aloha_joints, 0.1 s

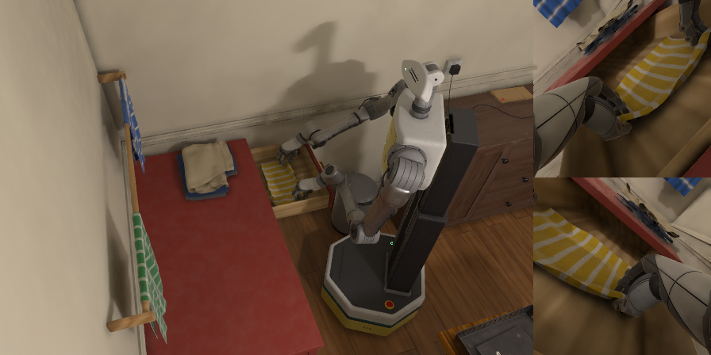R joints 11 44 -43 98 29 -31 15, 579 -261 702, 14 9 -99, 84 52 17, 11, tips 16 36 135, 25 63 135, 6 64 136, -11 64 132. L joints 10 3 -67 87 -37 -84 86, 457 -49 702, 16 4 -99, -96 -24 -17, 14, tips 16 -35 135, 25 -64 135, 7 -65 135, -11 -65 131. Torso joints 765. Base. Camera 319 1317 2328, 15 -66 -74, -97 -23 0
[0.177, 0.045, -1.165, 1.525, -0.640, -1.466, 1.504, 0.13, 0.016, -0.035, 0.135, 0.025, -0.064, 0.135, 0.007, -0.065, 0.135, -0.011, -0.065, 0.131, 0.198, 0.766, -0.744, 1.706, 0.510, -0.542, 0.259, 0.11, 0.016, 0.036, 0.135, 0.025, 0.063, 0.135, 0.006, 0.064, 0.136, -0.011, 0.064, 0.132, 0.765, 0.000, 0.000, 0.000]

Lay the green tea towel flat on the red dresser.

[0.168, 0.029, -1.156, 1.547, -0.595, -1.493, 1.470, 0.19, 0.015, -0.033, 0.134, 0.025, -0.068, 0.135, 0.007, -0.069, 0.135, -0.011, -0.069, 0.131, 0.204, 0.795, -0.757, 1.736, 0.536, -0.594, 0.271, 0.19, 0.015, 0.033, 0.134, 0.025, 0.069, 0.135, 0.006, 0.068, 0.136, -0.011, 0.070, 0.132, 0.765, 0.000, 0.000, 0.000]
